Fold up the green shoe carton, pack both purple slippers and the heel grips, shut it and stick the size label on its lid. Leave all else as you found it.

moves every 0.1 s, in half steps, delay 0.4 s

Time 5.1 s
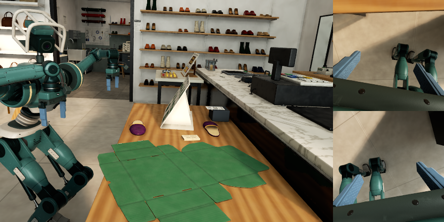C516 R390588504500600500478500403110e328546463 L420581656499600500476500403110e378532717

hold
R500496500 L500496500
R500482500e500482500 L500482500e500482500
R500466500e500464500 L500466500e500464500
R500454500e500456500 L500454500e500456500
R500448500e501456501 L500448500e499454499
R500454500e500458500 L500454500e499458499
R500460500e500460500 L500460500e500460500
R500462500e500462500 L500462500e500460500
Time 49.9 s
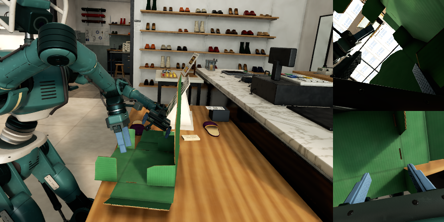C516 R467595458530594482493483402076e434504404 L495594509491508401586550496106e440566604

R491564498478494467488e567564602
R496540504487496478500
R500514508497498495481
R503506508
R502504510500500500484
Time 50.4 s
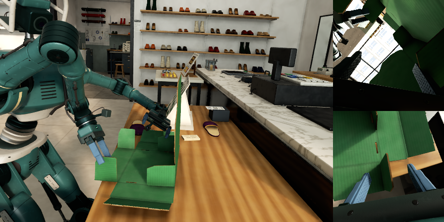C516 R457607448556576466492465407075e444512420 L495594509491508401586550496106e440566604

R502504510
R502504510500500500485
R503504508
R503506508500500500485
R500504508
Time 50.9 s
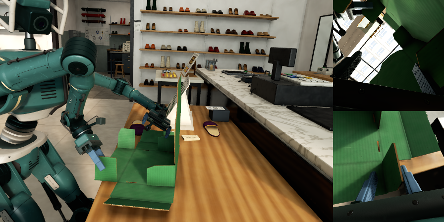C516 R457610450562571465491462408039e446516425 L495594509491508401586550496106e440566604

R500504508500500500488
R502504510
R503504508501500501494
R503504505
hold
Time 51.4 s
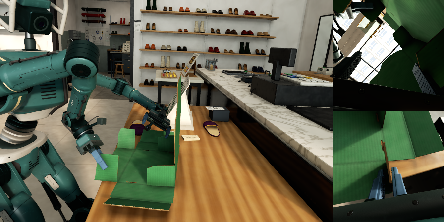C516 R457611453562571465491462408011e447517427 L495594509491508401586550496106e440566604

hold
R510498504503500521504
R517492502505500542500
R521492500507500549500
R524494500507500549500
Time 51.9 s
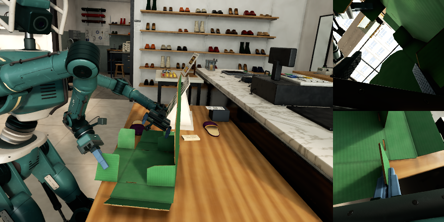C516 R457612454561570464490462408002e447518428 L495594509491508401586550496106e440566604

R527496500507500549500
R527500500507502549500
R528504498507502546500
R528506498507502546500
R530510497507502549500
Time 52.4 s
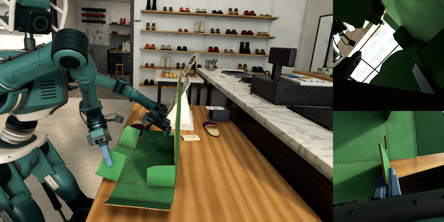C516 R461608453529590467505464407003e441510414 L495594509491508401587550496106e440566604

R528514496507502549500
R528518496506502548500
R525520496505500545500
R524524494504500544500
R521526495504502544500
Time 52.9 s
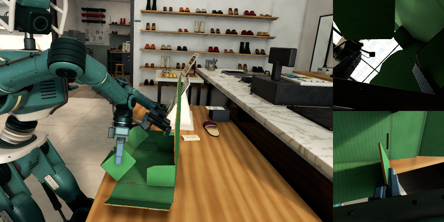C516 R467607453483594472520475405003e444520412 L495594509491508401587550496106e440566604

R511522497503502527500
R501518499500500506500
hold
hold
R499516499501502499490 L493522499501502490500
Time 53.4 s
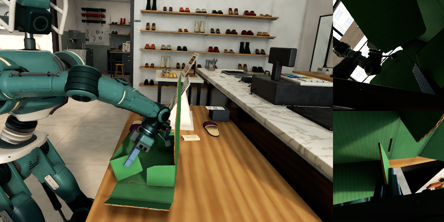C516 R474608453444580477527491404003e450536423 L495594509491508401586550496106e440566604

L489532501500504473500
L489536501498506466500
L490536502498506469497
L496534502499504475500
R500516497500500500512 L500532500499504480494
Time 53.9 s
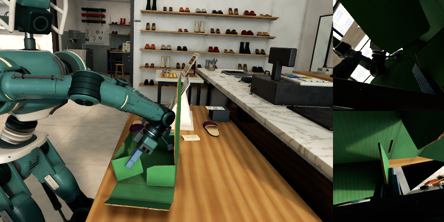C516 R474608453444579476527491404002e450536423 L494595509491508401591542495106e439568604

R500516494 L501528499501502490500
R501512490500502497523 L501526499504502498491
R505500488 L504528498504502498500
R505498488500500500519 L504526498503502497489
R505500488 L508526497503500494500
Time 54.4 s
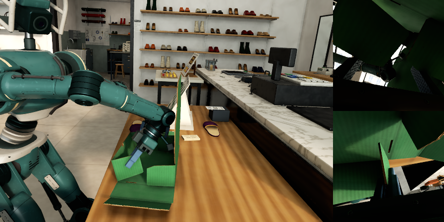C516 R474609453444579476528491404009e450537423 L493599510491507401599513492098e438572603

R505502488500500500518 L504526496503502494492
R505500488 L505528494501502493500
R504496490501502499500 L504526493501502493500
R505474494504508487500 L504526496
R504452498506514473500
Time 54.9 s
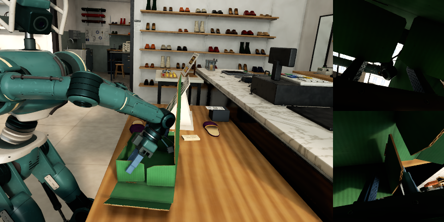C516 R474610450444580477527491404046e449537421 L495600509491508401599506491074e440573601

R504442496509518465500 L503526500504500501500
R508448488511518467460e459436431
R513472455513520471460e452458422
R520498421517522472460e442484405 L503526500
R523518397520522475460
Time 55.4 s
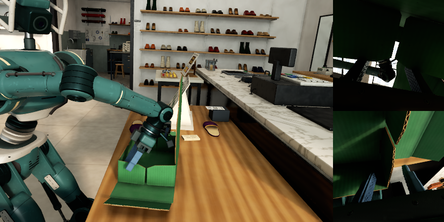C516 R475602448455588483518490402055e445526409 L496600508490507401599501490071e441574599

R525526388521522476467
R526530384520520478500
R527530382520520478500
R526534389520520478500e437532444
R524546404519520479500
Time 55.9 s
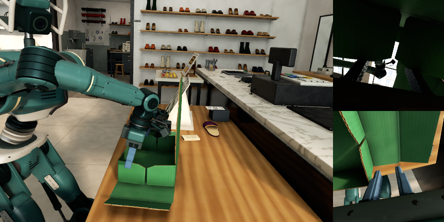C516 R479598428480598504497503400020e428523384 L496600508489507401599501489071e441574599

R515576447515516486500e472556475
R508596485512512492500e491560489
R504568501e500542497
R503522503e500512500
R504504501500500500500e501498501
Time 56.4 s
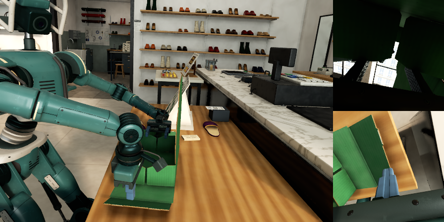C516 R485609399504597524480524405000e413534370 L496600508489507401599501489071e441574599

hold
R501502501
R502502504
R504504517501500501500
R506502529506500500500
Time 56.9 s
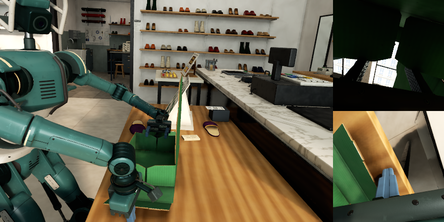C516 R486620399507596528478529407000e413539370 L496600508489507401599501489071e441573599

R506480532514500496500
R505456531522500496500
R505446539529500494500
R508450548529500494500
R509464553524500494500
